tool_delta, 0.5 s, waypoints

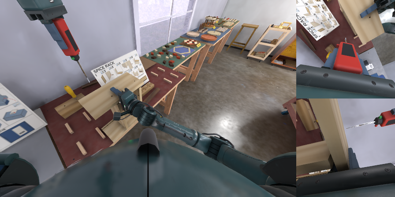R -164 334 338, -76 -2 65, 1 -100 -2, 16. L -294 133 386, 0 100 0, 6 0 -100, 42. Base. Head 0 49. Camera 1405, 0 75 66, 100 0 0

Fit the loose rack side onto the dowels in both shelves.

R500474500501500501484 L500500499500500500490 E500500
